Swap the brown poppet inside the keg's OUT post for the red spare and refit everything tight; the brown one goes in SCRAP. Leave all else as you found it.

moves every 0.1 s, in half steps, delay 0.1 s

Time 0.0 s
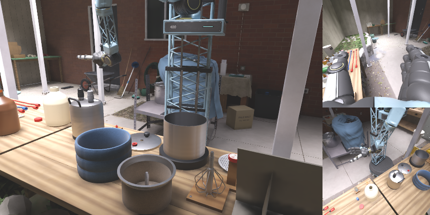C517 R373530650429507570570518569152t500408676i530590678m500590678r470590678e429417560

hold
Ri500503499r500503499
Ri500513494r500513494
Ri500520490r500520490
Ri500527483r500527483
Ri500521485r500521485
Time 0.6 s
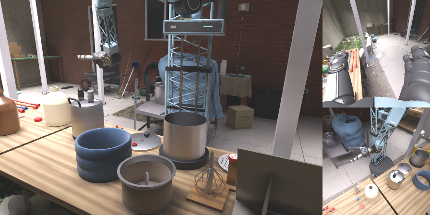C517 R373530650429507570570518569152t500407676i530610668m500590678r470610668e429417560

Ri500514489r500514489
Ri500507494r500507494
hold
hold
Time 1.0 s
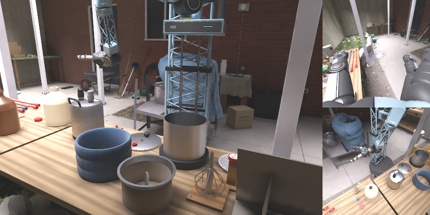C517 R373530650429507570570518569152t500407676i530624657m500590678r470624657e429417560

R503502490t500504500m500497500
R509504473501498498500t500507500m500493500
R516508450500494496500t500510500m500490500
R523510433498488490500t500510499m500490499
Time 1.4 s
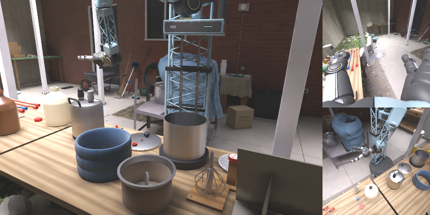C517 R374531646428508569569517570148t500413676i530624657m500584679r470624657e429417559

R526512419497482483500t500509499m500490499
R528512411497478479500t500508500m500490500
R530514405498474477500t500507500m500490500
R530514405498474477500t500506500m500489500
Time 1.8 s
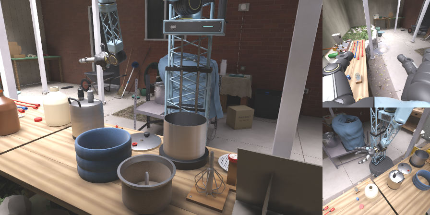C517 R380534626420520557559509580122t500425676i530625657m500570678r470625657e437411549

R530514405497474476500t500507500m500489500
R530514405497474476500t500507500m500489500
R529514407496474478500t500508499m500489500
R529514407497474476500t500509499m500489500
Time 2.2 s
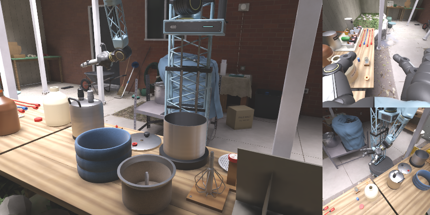C517 R387537606415534541544502590100t500433676i530625657m500556678r470625657e443403543

R528514406497474476500t500509500m500489500
R528514406497474476500t500509500m500488500
R528516406497474476500t500509500m500488500
R528516405497472476500t500509500m500489500
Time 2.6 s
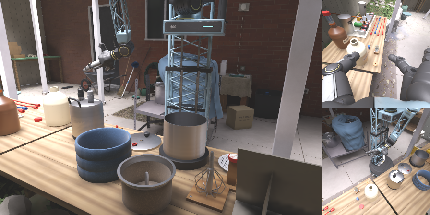C517 R392540589416547527529498596079t500441676i530625657m500544678r470625657e448397540

R528516406497472476500t500509500m500495500
R525514407497474476500t500510500m500496500
R526516405495474475500t500511500e525460499
R526516405495474475500t500512500e521462504
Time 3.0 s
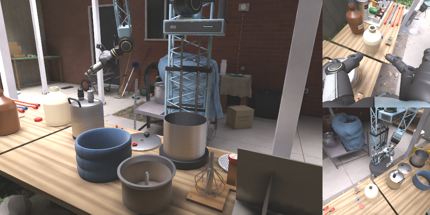C517 R398544569422561510511497599061t500452676i530625657m500536678r470625657e453389539

R525518407498474474500t500503500i500500501m500494499r500500501
R521518405497474476500t500513497i500495504m500478494r500495504
R519520411497476479500t500502500i500499500m500501500r500499500
R516518421497482483500t500502500m500503501
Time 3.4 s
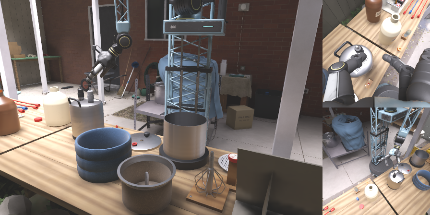C517 R403548549432574496492498600037t500463675i530621660m500523675r470621660e457383539

R509520437498490490500t500500501i500505496m500511503r500505496
R500522460498496495500i500508493r500508493
R495518479i500505496r500505496
R495508493i500503497m500502500r500503497
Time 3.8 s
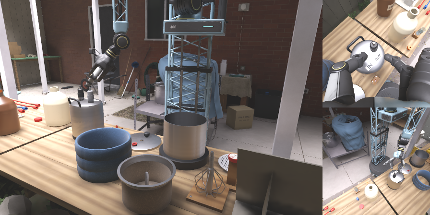C517 R404553537438578491485500599047t500463676i530624658m500533678r470624658e458384538

hold
hold
R485506495t500502500m500498500
R468514488t500504499i500499501m500492498r500499501
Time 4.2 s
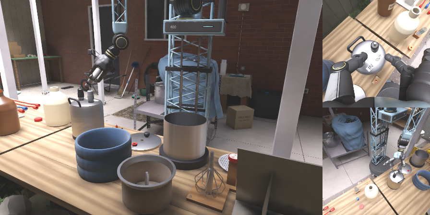C517 R404553537438578491485500599048t500463676i530625657m500534678r470625657e458384538

R459528488t500501500i500501500m500499500r500501500
R460536491499498502500t500505499i500499501m500493498r500499501
R467534494t500514496i500495504m500480494r500495504
R477526497t500502501i500499500m500499501r500499500e488530494
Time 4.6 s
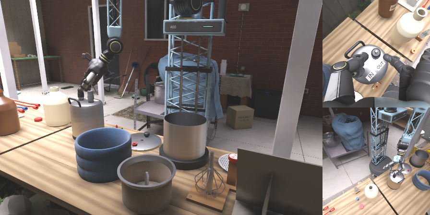C517 R396559534438577490485500599037t500467675i530623658m500528677r470623658e454390538

R489514499t500501502i500503497m500502503r500503497e496516494
Rt500502501i500506495m500497501r500506495
Rt500517495i500502498m500474490r500502498
R499498502500502500500t500529488i500497502m500457478r500497502
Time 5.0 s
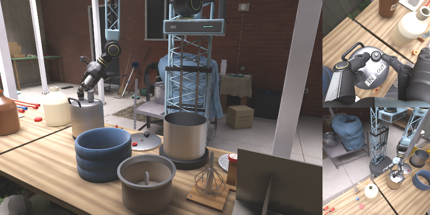C517 R394562534437577490485500599027t500472675i530621660m500522677r470621660e453394537

Rt500530486i500492506m500457475r500492506
R501496498500500500500t500531486i500492506m500457476r500492506
R500492500i500492506r500492506
R500488500i500492505r500492505
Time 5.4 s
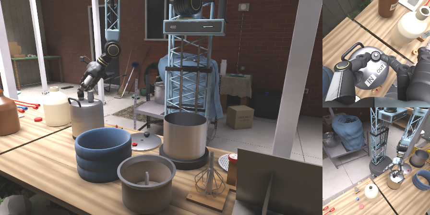C517 R393562534437577491485500599022t500475675i530614666m500520676r470614666e453394537

R500480500i500492505m500457475r500492505
R500470500i500492505m500456475r500492505
R502464501i500492505r500492505
R504466502
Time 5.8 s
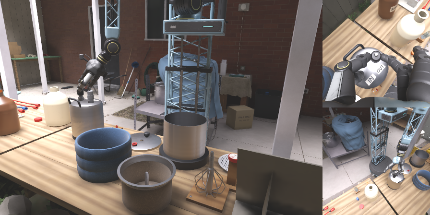C517 R393558534437577490485500599022t500475674i530604672m500520677r470604672e454391537

R502468501
R500466500
R500476500
hold
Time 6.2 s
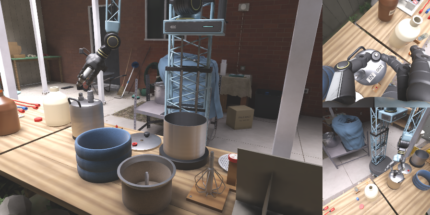C517 R393551534437577490485500599022t500475674i530599675m500520677r470599675e456384539

R500500500
hold
R504498502t500529487m500457475
R515498510t500528488m500458477
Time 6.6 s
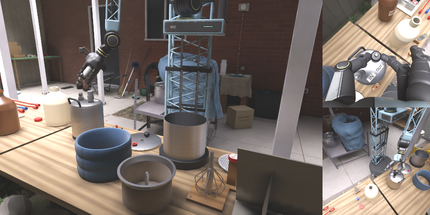C517 R393550534437577490485500599022t500475674i530599675m500520677r470599675e457383540

R528498521500498500500
R545508539500496500500t500527489m500460478
R561520551500494500500t500526489
R574534562500492500500m500460479e473532504
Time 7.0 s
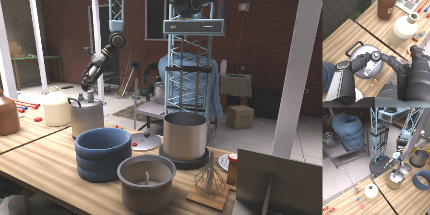C517 R400551540438577489483500599022t500475675i530599675m500520677r470599675e456383541

R579542565500492500500e468548502
R575554569502492501500m500461479
R562566568502492501500
R538582558500490500500
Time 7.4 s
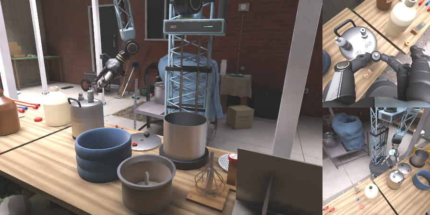C517 R417563555438577486477499597022t500475675i530599675m500520677r470599675e447397542

R515592546500490500500
R487600534500492500500e456612511
R470604523500492500500e464612513
R466608514500490500500e470610514
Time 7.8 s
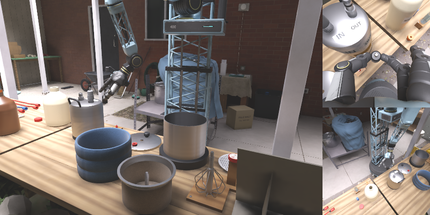C517 R416583562439577482470499596022t500475675i530599675m500520677r470599675e437420545

R469610511501490498500
R478608507501492498500
R487604504500494500500
R494588504500496500500e497586505
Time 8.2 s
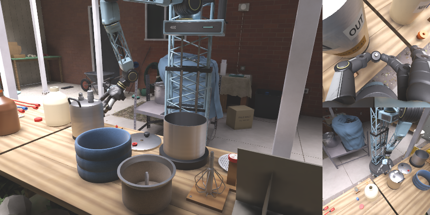C517 R411606564440577478465499594022t500475675i530599675m500520677r470599675e433443548

R499566502
R500540500
R502526501
hold
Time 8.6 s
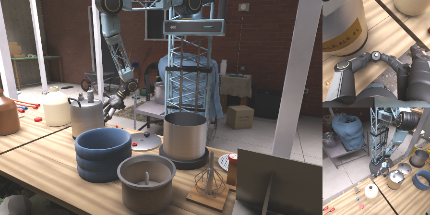C517 R411616564441577478464499593022t500475675i530599675m500520677r470599675e433453549

hold
R500502500
hold
Rt500519493m500470486
R500502500500498500500t500507498m500489496
Rt500499500m500500501
R498500499500500500500m500501500
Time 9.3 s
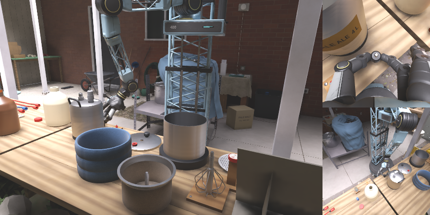C517 R411617564441577478464499593023t500475675i530599675m500521677r470599675e433453549

Rt500499500
hold
Rt500497500m500502500
Rt500492500i500508495m500509500r500508495
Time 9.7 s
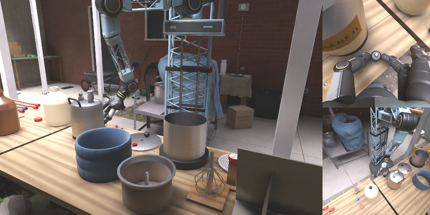C517 R411617564441577478464499593028t500472675i530599675m500523677r470599675e433453549

R502496501t500488500i500514491m500513500r500514491
R510480503t500492501i500515490m500509501r500515490
R520460506503500499500t500497501i500515489r500515489
R530432502509502496500i500512491r500512491
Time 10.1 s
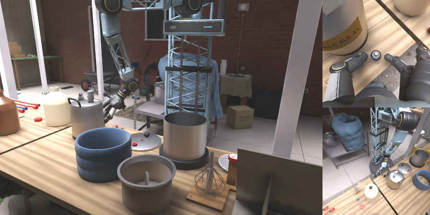C517 R412614564441578478464499593048t500463675i530613666m500534678r470613666e433452549

R535412498516504490500i500510492m500498500r500510492
R535400489522504487500i500505496m500499500r500505496e547370439
R532398485523504485500t500508498i500499500m500488497r500499500e560362436
R524398479524504483500t500502500i500500499m500498500r500500499
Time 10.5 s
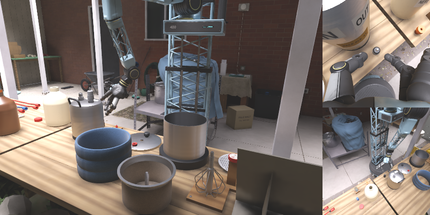C517 R420594563447584490465489593043t500465676i530624658m500531678r470624658e441426538

R515402476523504482500t500507499i500499501m500490498r500499501
R498402468519502480500t500499501i500503498m500504501r500503498e575364467
R479400458518498478500i500501499r500501499e578368479
R461402449515496474500e563374503
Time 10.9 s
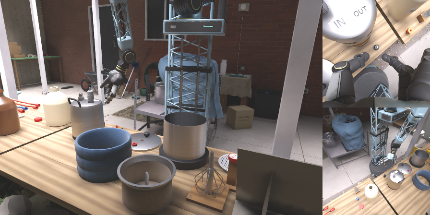C517 R421576558457590501465482592036t500468675i530625657m500528677r470625657e451405533

R445410445510494471500e535390533
R432418445506490471500
R424424443502488470500
R420434441498488468500
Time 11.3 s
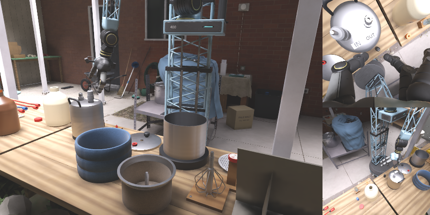C517 R411559547474596505456483588041t500467676i530624657m500531678r470624657e459382538

R418448445496486469500
R426474451496486473500
R439504460496490478500
R461532471496494482500
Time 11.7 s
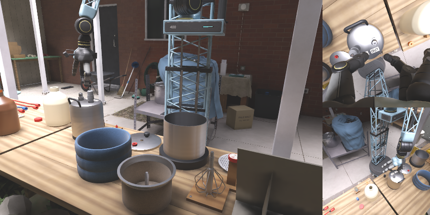C517 R396550536493600502446494584042t500467676i530624657m500531678r470624657e450377554

R479546485497496489500
R491540495
R499520497
R500504500497500501500
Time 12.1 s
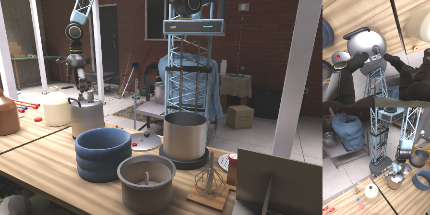C517 R392558533500600501444499583042t500467676i530624657m500531678r470624657e441388557

hold
hold
R501500498500544500500
R503500499500588500500
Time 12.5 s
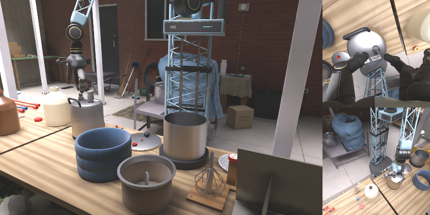C517 R392558534500600500445500584042t500467676i530624657m500531678r470624657e441387558

R502498501502608501500
R499500502502610501500
R500500500502610501500e528508454
R500500500500608500500
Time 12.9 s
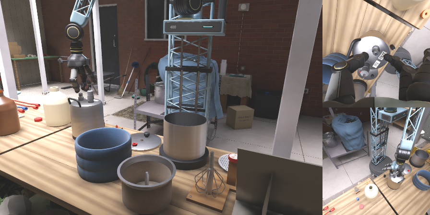C517 R392558534500600500520500598042t500467676i530624657m500531678r470624657e446388549

R499498502500608500500
R500502500502604501500
R501516498502580501500
R501534498502554501500
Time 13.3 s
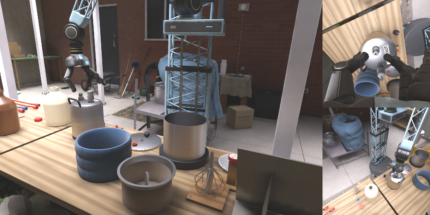C517 R392559534500600500582500558042t500467676i530624657m500531678r470624657e452391540

R499542502500540500500
R497540501499536502500t500501500m500499500
R500534500499532502500
R503526499500528500500t500502500
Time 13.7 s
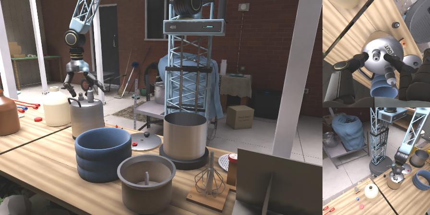C517 R392567534500600500595500531041t500467676i530624657m500531678r470624657e452398535

R502520501500516500500t500503499i500499501m500497499r500499501
R500514500500506500500t500507498i500496503m500490498r500496503
Rt500501500i500501500m500499500r500501500
R500502500t500498500m500502501
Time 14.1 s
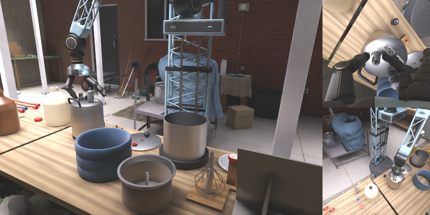C517 R392571533500600500598500520031t500471675i530622658m500525677r470622658e452403533

Rt500497501m500505502
Rm500505502
Rm500506502
R502504501m500506502
R502508501m500507502
hold
Rm500508502
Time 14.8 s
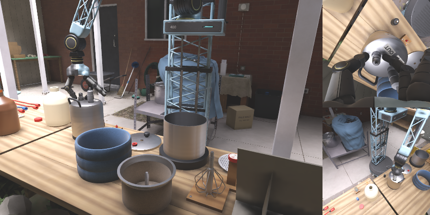C517 R392570533501600500598500521036t500468676i530625657m500527677r470625657e452403533

Rm500508503
Rm500508503
Rt500502500m500504502
R503502499t500505500m500498501
R505500498t500508500m500494501
R503498499t500505500m500497501
Rt500505500m500496500e506500492
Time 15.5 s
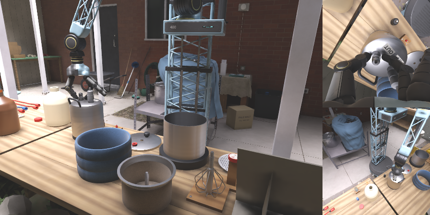C517 R392570533501600500598499521028t500473676i530625657m500524678r470625657e452403533

Rt500501500m500499500
R503502499500496500500t500509497i500498502m500487496r500498502e508506488
R503502499500488500500t500521491i500495505m500469486r500495505
R501502498500478500500t500532485i500492507m500456475r500492507
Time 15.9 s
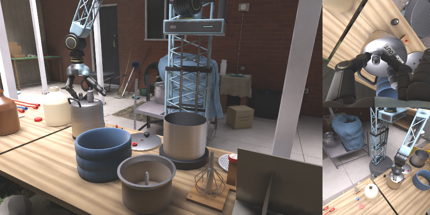C517 R392570533500600500597500524022t500475676i530623658m500521677r470623658e453403531

R500502500500466500500t500532484i500492507m500456474r500492507
R502502501500454500500t500532485i500492506m500455474r500492506
R502500501500444500500i500491506r500491506
R502500501501436498500i500494504r500494504
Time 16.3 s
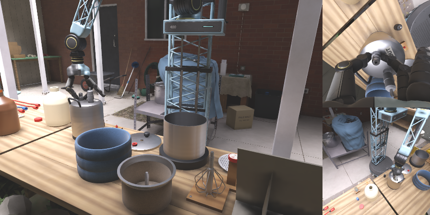C517 R392570533499600500586501551021t500476675i530610669m500521677r470610669e451402535

R502500501501434498500
R502500501501440498500
R502500501500462500500i500503498r500503498
R502500501500484500500
